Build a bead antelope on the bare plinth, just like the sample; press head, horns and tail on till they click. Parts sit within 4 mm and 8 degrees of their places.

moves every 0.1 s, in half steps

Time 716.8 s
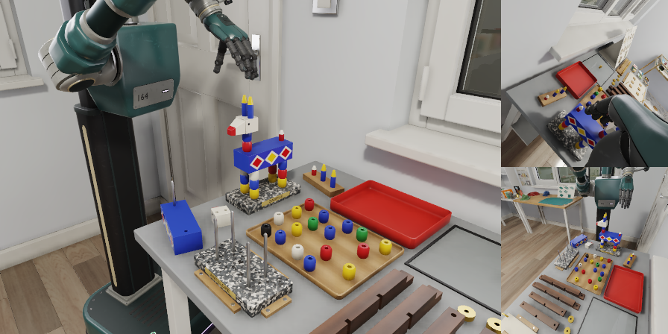C524 R487542492500600499581500442096t515488623i521606624m504606625r487607622l472604602e458484426

R499500503
hold
Ri501500500r500489501l500498501
Ri502500500m501500500r500458494l502476507
Ri502500500m502500500r502437467l506446496
Rm502500500r503450448l507440468
Rl505462455
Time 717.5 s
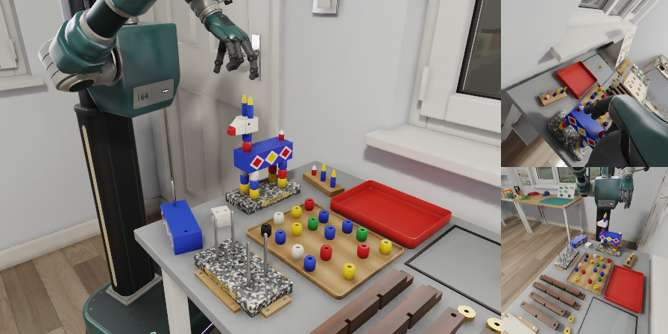C524 R487542492500600499581500442096t515488623i523605624m506606625r489543590l477549597e458484426

Rl501489465
Rl500500486
Ri500498501r500501495l500501494
R506492495t500506501i500491501m500494500e489492494
R517482485500498500500t500511501i500486501m500488500e474478486
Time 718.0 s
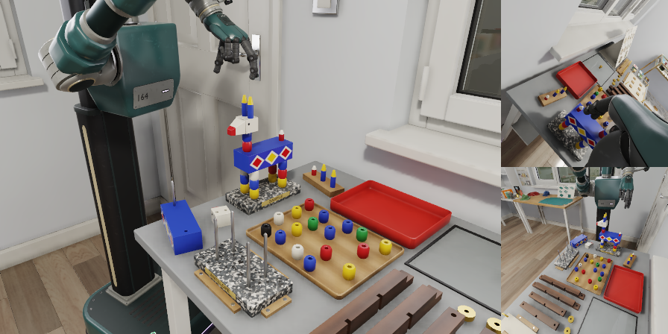C524 R487541492500600499581500442096t515489623i523602625m506605625r490540567l478539560e458483426

R538488467t500512501i501488500m500488500e459470477
R558508449500496500500t500513500i501490500m500488500e464488464
R573528433499496498500t500512500i500489500m500488500e480518452
R577540429499496498500t500513500i500489500m500488500e495542447
R577548427499496498500t500513500i500489500m500488500e504562443
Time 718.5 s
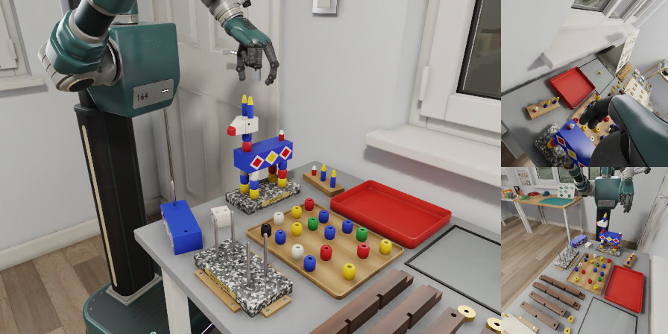C524 R502544478500600499583500444059t515509624i524582626m506584625r490540566l478539560e451483416

R571550425500494500500t500511500i500488500m500488500
R565550421t500510500i500489500m500488500
R558548416501496497500t500509500i500494500m500495500
R547550412501496497500t500503500i500497500m500495500
R538550405499494498500t500503500e467546447
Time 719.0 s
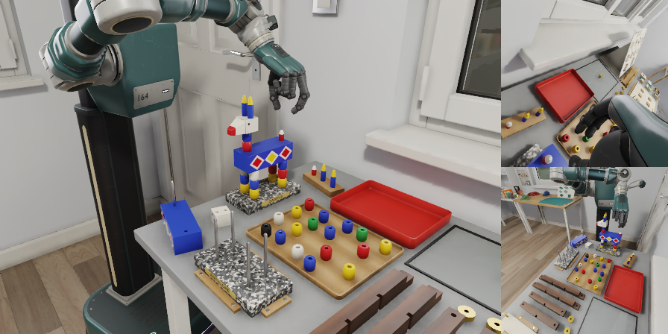C524 R517556459500600500585500447031t515524624i524569626m506571625r490540566l478539560e449498403

R525550402t500503499i500497499m500497499r500500499e459540449
R513548399499496498500t501510497i499494498m500494498r500500497l501501498e449540447
R502552400499496498500t500501500i500501500m501500500r499500500l500501500e445542448
R499554402499496498500t500498501m500501501r500500501
R497562409499496498500m500503501l500500501
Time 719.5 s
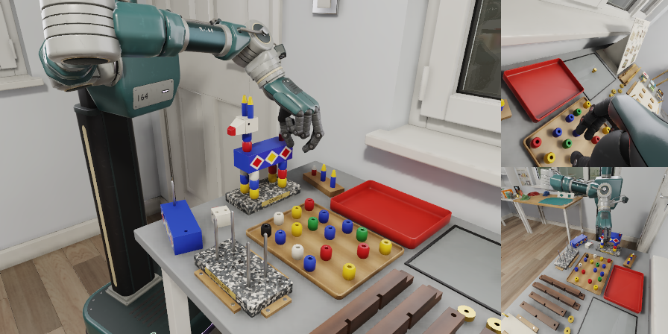C524 R521569434500600500587500451022t515529623i523566625m506566625r490540565l479539559e437508390

R498572415499496498500i500501500
R498584428500494500500
R497594442e478552481
R498588461499496498500e485544487
R500570480
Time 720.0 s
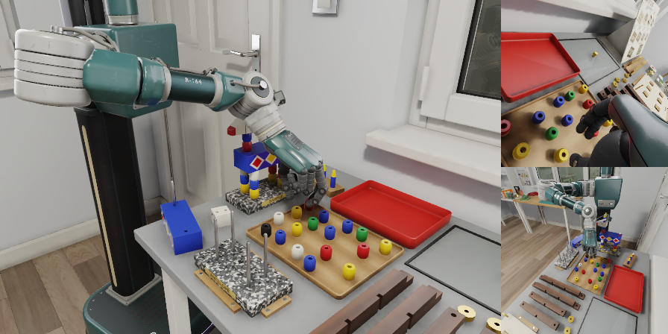C524 R520592414500600500589500455027t515526624i524568625m506568625r490540566l479539560e429521384

R500544496499498498500
hold
hold
hold
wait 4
R500498504
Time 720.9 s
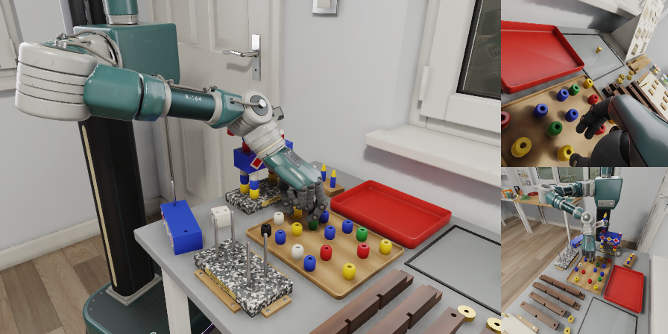C524 R520598413500600500590500456027t515526624i524568625m506568625r490540566l479539560e429525383

hold
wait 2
R495512504
R493524508501500502500
R493532508
R496532506t500503500i500498500m500497500
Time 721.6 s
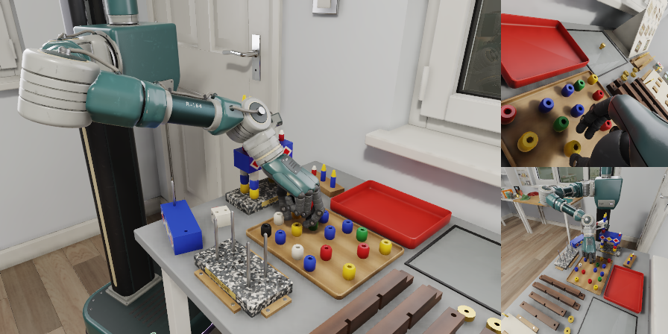C524 R519602414499600500590501456027t515526624i524568625m506568625r490540566l479539560e430527383

R497532503t500505500i500496500m500495500
R497526503t500505500i500496500m500495500
R499516503t500504500i500496500m500495500
Rt500501500m500499500
Rt500505499m500498499r500500499l500500499
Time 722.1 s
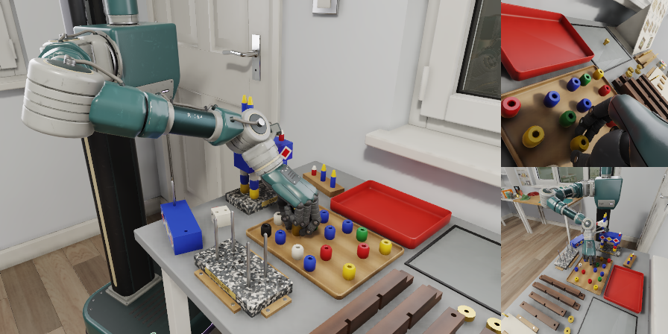C524 R519607414500600500590500456017t515531625i524563625m506562625r490540566l479539560e430530384

Rt501510497i499496499m500496498r500500497l500500497
Rt501514495i499495498m500494497l501500497
Rt501512496i499494498r500500497
R498496501t501512497i499493498m500493498r500500497l501501498
R498478501l501500498e495482498
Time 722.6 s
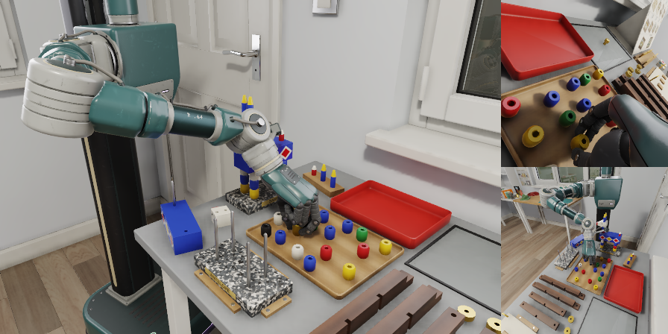C524 R519607414500600500590501456014t516534624i524563625m506562625r490540562l479540556e430530384

R497456497r500500497l500500498e487470495
R486436480500496500500t500512496r500500497l500500498e466462489
R474428457498494501500e447460485
R464428437499492498500r500501497l500501498e425460482
R458438429500492500500e416474481
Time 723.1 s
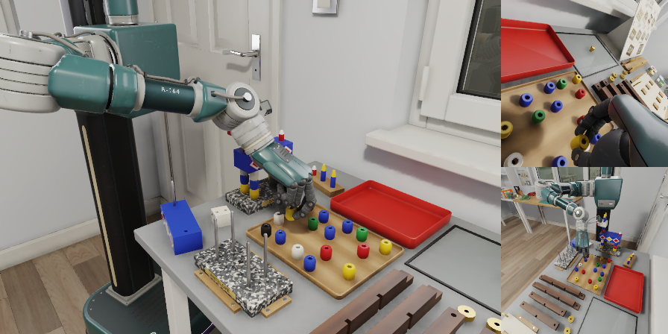C524 R513591404500600500592500460013t515533624i524562625m506561625r491541558l479540553e420521381

R453448422500492500500e414480485
R454454420500492500500t501512496r499501499l500501499
R453456418498492501500
R452458416498492501500
R452460419500492500500r500502499
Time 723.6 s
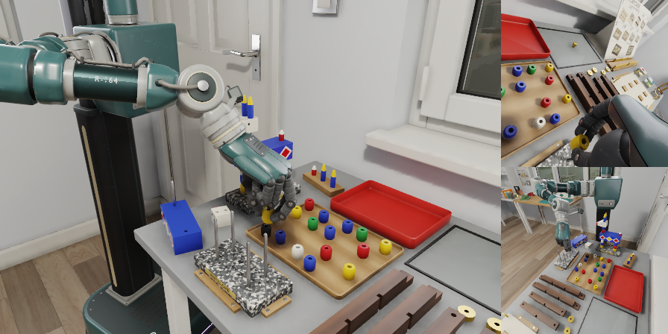C524 R501580383500600500594500466013t516533624i524562625m506561625r490542556l478542551e399518378

R453464422500494500500
R463476438500494500500
R474490457e472502502
R488500479498498501500
hold
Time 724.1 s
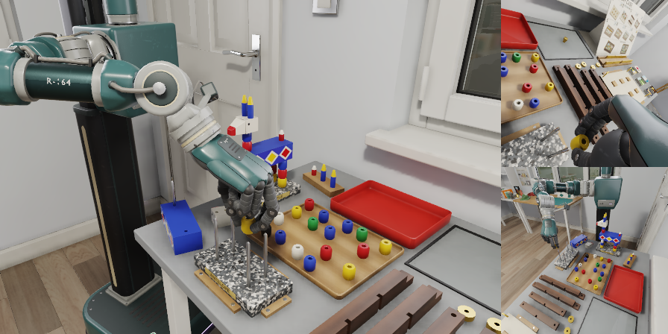C524 R494576371500600500595500470013t516533624i524562625m506561625r490543556l478542551e389519379

hold
hold
R497512503
R497526503
R497532503
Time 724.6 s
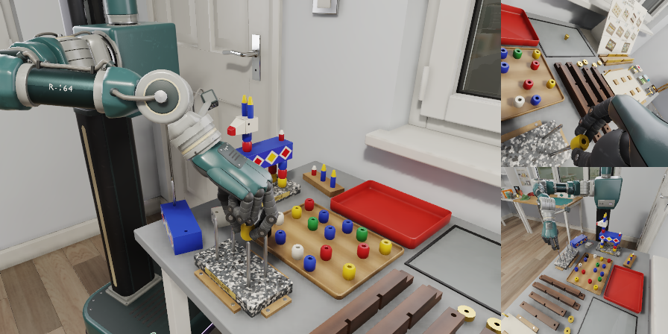C524 R494580371499600500595501470013t516533624i524562625m506561625r490543556l478542551e389520378

R500530504
R500540504
R500554504
R501570502e510516498
R501578502t500509498i499495499m500495498
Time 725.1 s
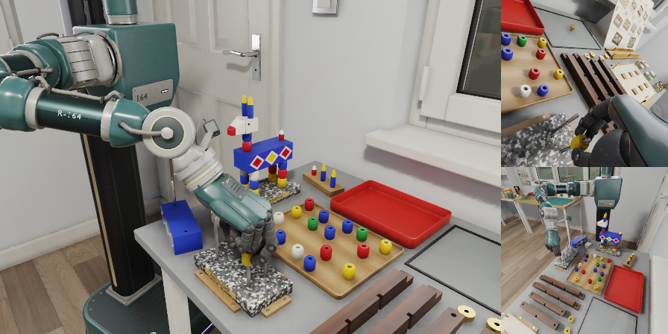C524 R494593371499600500595501470013t516533624i524562625m506561625r490543556l478542551e391524378

R499570503t500503499i500498499m500498499
R499554503t500499500i500501500m500501500
R499530503i500502500m500502500
Rt500499500i500502500m500502500
R499498503499500498500t500498500i500502500m500503500
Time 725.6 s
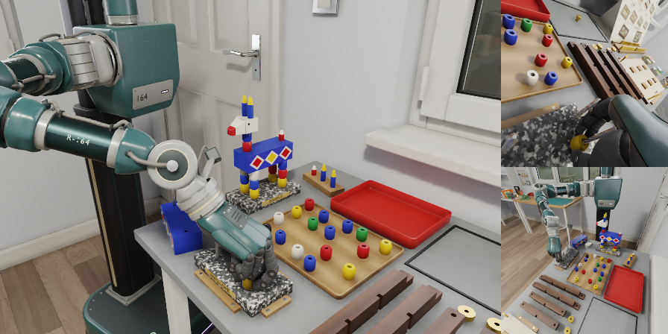C524 R494603371499600500595500470018t515531624i524565625m507564625r490543556l478542551e393527377

Rt500496500i500504500m500504500
Rm500504500r500499501l500500501
Rt500497500i500501500r500498504
R501498502t500498500r500499503l501498505
R501478502r500499506l500499503
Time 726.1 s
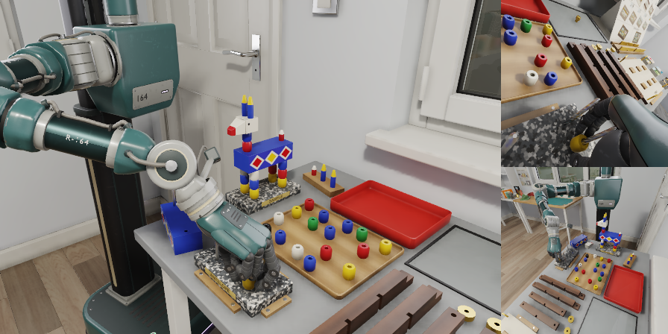C524 R494603371500600500595500470026t515527624i524567625m507568625r490541559l478541553e392527377

R501452502i500501500l500499502
R503420505500498500500i500501500l501498503
R507398510500496500500r500500502l501499504e493466503
R521394521500494500500r500500502l501499503e508462503
R538404531r500500502e528462503
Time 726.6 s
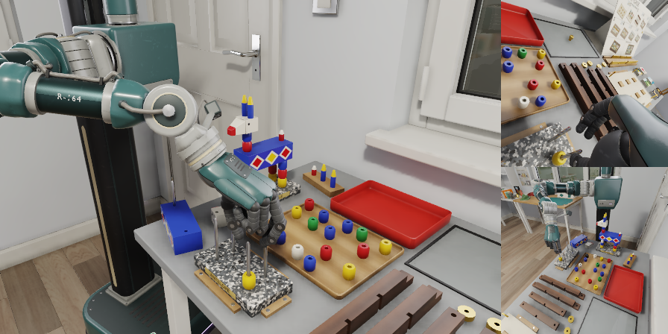C524 R496583373500600500596499472027t515526624i524568625m507568625r490541564l479539559e391521378

R559442546501496502500l500500501e558474502
R577480557500496500500r500499501e579482503
R592514552500494500500e593494506
R603530536e604504511
R606538515500496500500e607516517
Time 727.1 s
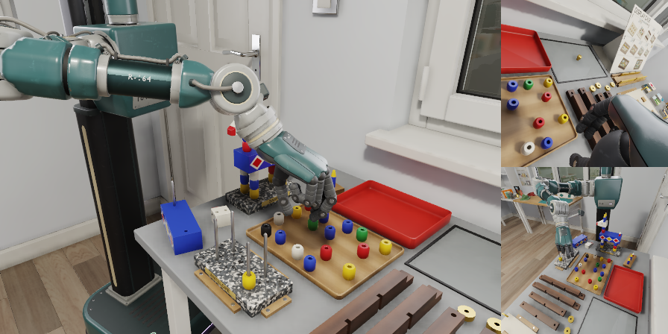C524 R516579383500600500597500476027t515526624i524568625m507568625r490540566l479539560e412517380

R606542500502496499500e605528522
R592556489502496499500e592542523
R574576488499496498500e582550524
R547580492
R522566496499496498500
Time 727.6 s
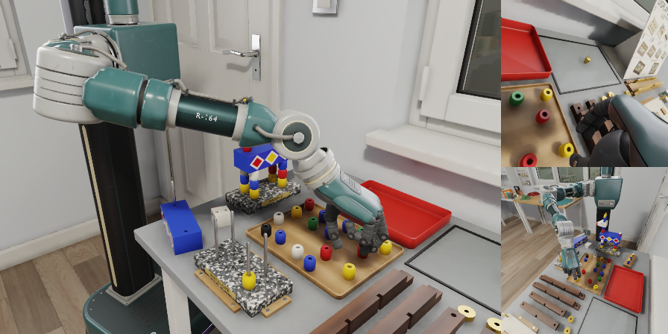C524 R538596381499600501598501480027t515526624i524568625m507568625r490540566l479539560e434526385

R504540498499498498500
hold
R499502503
hold
hold
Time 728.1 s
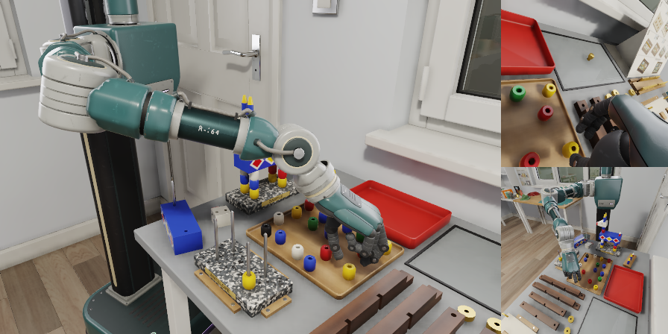C524 R538600381500600501598500480027t515526624i524568625m507568625r490540566l479539560e435529386

hold
R496512502
R496524502497500499500t500502500i500498500m500497500
R496532502t500504500i500495500m500495500
R498526505t500504500m500495500
R500516504t500504500i500495500m500495500
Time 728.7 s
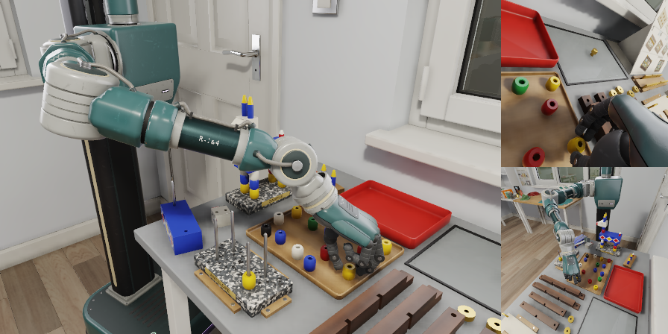C524 R538606381500600500598500480019t515529624i524564625m507564625r490540566l479539560e435532386

Rt500504500i500496500
R499500503t500502499i499499499m500499499
Rt500507498i499498499m499497498r500501498l500501498
Rt501513496i499496498m499494497r500500497l501500497
Ri499495498r500500497l501500497
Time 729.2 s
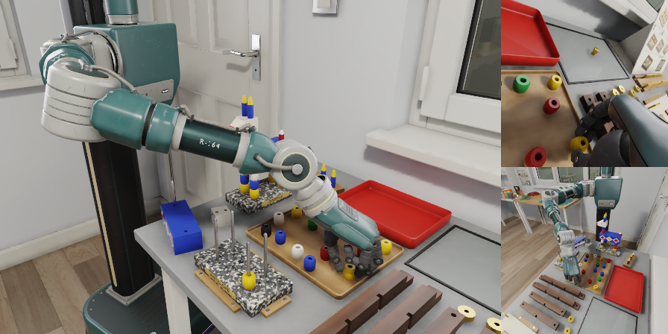C524 R538606381500600500598500480015t515532624i523562625m506562625r490540564l479539558e435533386

R499496503i499494498m500493497r500500497l501501497
R496480502t500509497i499495499m500494498r500500497l501500498
R492462502t500507498i500497500m500495499r500500497l500500498
R471446500r500500497l500500498e467468486
R446438497m500495498l500500498e446458479
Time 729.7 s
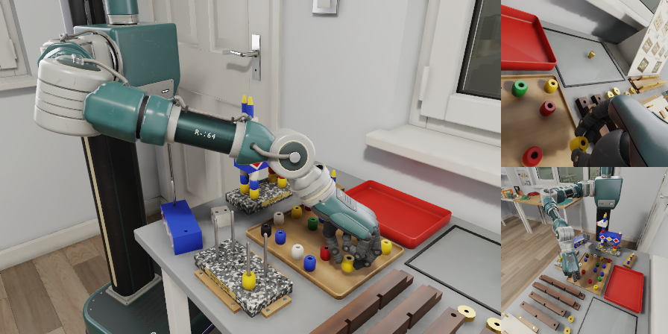C524 R536600381500600499598500480015t515532624i524561625m506562625r490540560l479540554e432529384

R426434492r500501497l500501498
R417436492t500509498i499496499
R415438493t500511497i499495498m500494497l500501499
R415438493t500512496m500493497r499501499l500501499
R417438492
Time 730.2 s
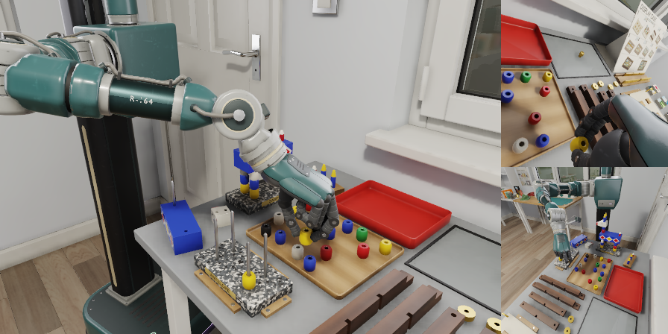C524 R516584378501600499598499480014t515532624i523560625m506562625r490541557l478541552e410521379

R420442493r499501499l500501499
R434460495r500502499
R453478498e456494500
R476492500
Rt501508498i500498499m499495498
